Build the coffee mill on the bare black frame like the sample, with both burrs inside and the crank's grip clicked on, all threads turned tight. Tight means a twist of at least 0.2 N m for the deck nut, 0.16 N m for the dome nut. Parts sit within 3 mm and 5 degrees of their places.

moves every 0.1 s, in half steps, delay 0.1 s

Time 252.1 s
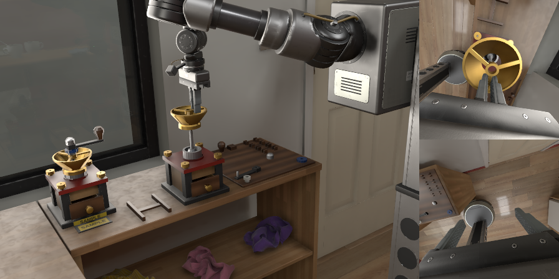C520 R632582689500600500585500553110e693502686 L485608591500600500448500586007e477521533

L500566500
L500564500
L500550500
L501534498e495526502
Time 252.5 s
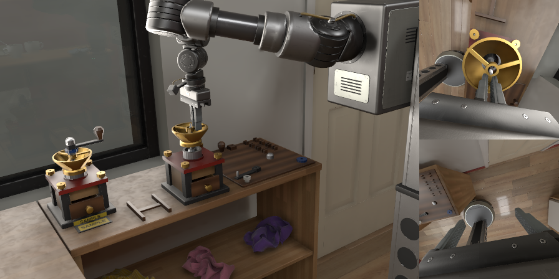C520 R632582689500600500585500553110e693502686 L484622591500600499448500586007e475528536

L503520499502500501500e496522498
L501512498
L500508500
hold
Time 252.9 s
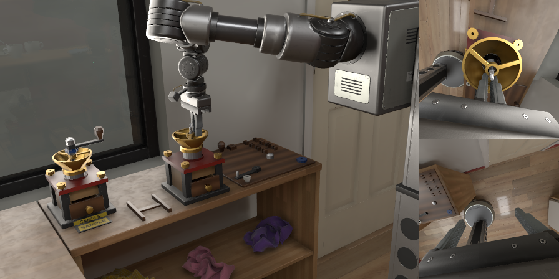C520 R633582689500600500585500553110e693502686 L484626591499600500448499586007e474532537

hold
hold
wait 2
L499506502
L497506501
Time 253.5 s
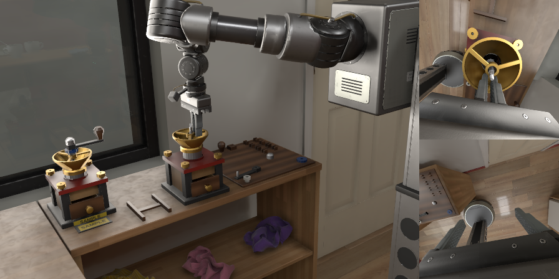C520 R633582689500600500585500553110e693502686 L484626591499600500448499586007e474532536

L498506499
L499506497
hold
L502506496
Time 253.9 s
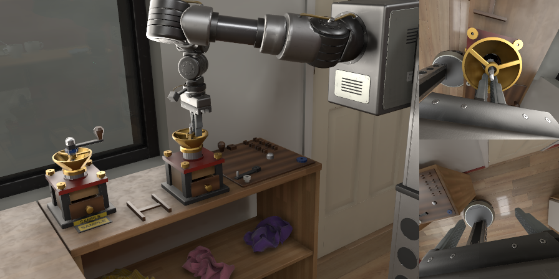C520 R633582689500600500585500553110e693502686 L484626591499600501448499586007e474532536

hold
L503506499
L504506500
L502506501
L501506503
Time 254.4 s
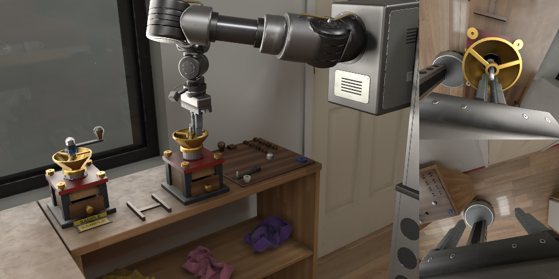C520 R632582689500600500585500553110e693502686 L485626591499600500448499586007e474532537

L499506502
L497506501
L498508499
hold
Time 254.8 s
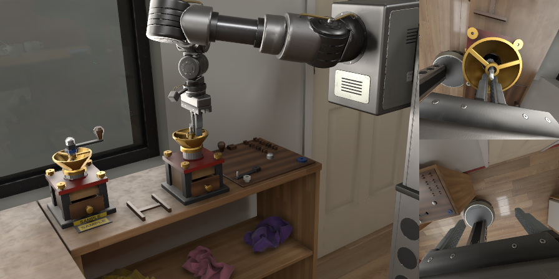C520 R633582689500600500585500553110e693502686 L484626591499600500448500586007e474532537

L501508498
hold
hold
L499508502
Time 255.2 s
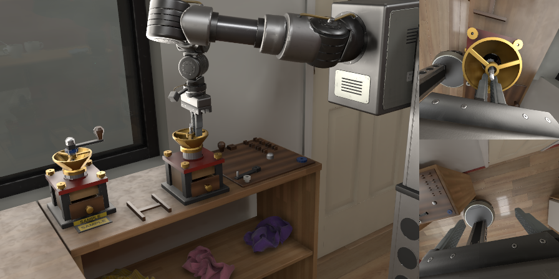C520 R633582689500600500585500553110e693502686 L485626591499600501448499586007e474532536

L496506503
hold
L496506498
L498506495
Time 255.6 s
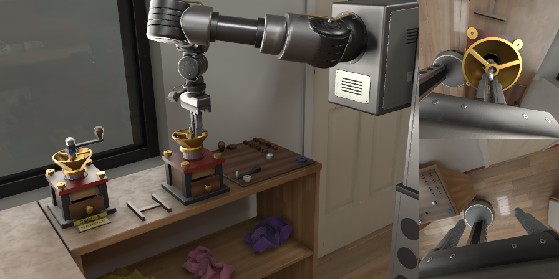C520 R633582689500600500585500553110e693502686 L484626591500600500448500586007e474532537

L499506493
L502506492
L505506496
L505506498
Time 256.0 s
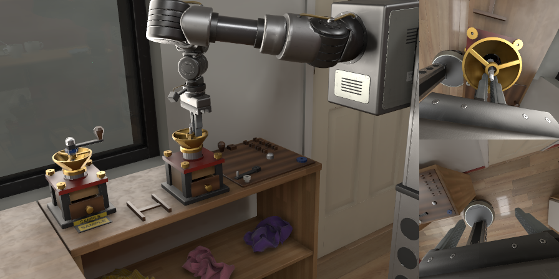C520 R633582689500600500585500553110e693502686 L484626591499600501448499586007e474532535

L504506500
L501506503
L498504504
L496498503
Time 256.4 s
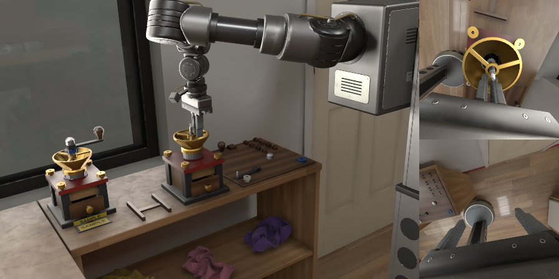C520 R632582689500600500585500553110e693502686 L485627591499600500448499586007e474533537

L495496502
L496498498
L499500497
L499500497
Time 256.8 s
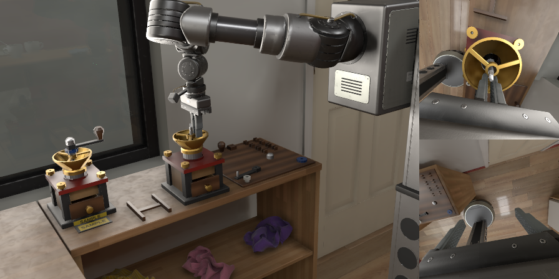C520 R632582689500600500585500553110e693502686 L485627591500600500448500586007e474533537

hold
hold
L498504499
L500510500
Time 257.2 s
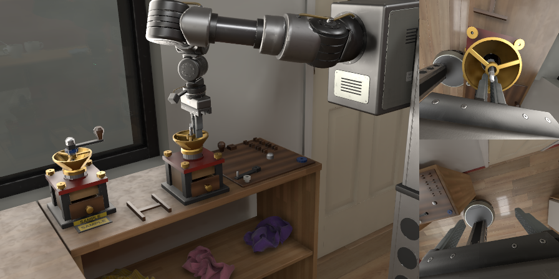C520 R632582689500600500585500553110e693502686 L485627591500600501448500586007e474533536

hold
L498502499
L498502499
hold
hold
